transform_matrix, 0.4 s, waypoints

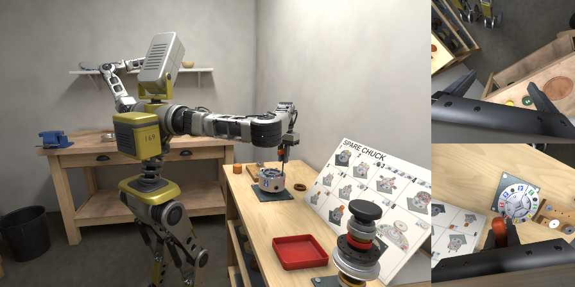R 312 -463 171, 1 -1 -100, 19 98 -1, 15. L 331 316 410, 0 0 -100, 0 100 0, 110. Base. Camera -552 -799 509, 74 60 -28, 62 -78 -3
right matrix: -0.982 0.186 0.014 0.312 0.186 0.982 -0.014 -0.463 -0.016 -0.011 -1.000 0.171; gripper: 0.015
left matrix: -1.000 -0.001 0.001 0.331 -0.001 1.000 -0.001 0.316 -0.001 -0.001 -1.000 0.410; gripper: 0.110
base: 0.000 0.000 0.000

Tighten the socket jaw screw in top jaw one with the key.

right matrix: -0.416 0.909 0.002 0.311 0.909 0.416 0.003 -0.463 0.002 0.003 -1.000 0.164; gripper: 0.000
left matrix: -1.000 -0.001 0.000 0.331 -0.001 1.000 -0.001 0.316 0.000 -0.001 -1.000 0.410
base: 0.000 0.000 -0.001
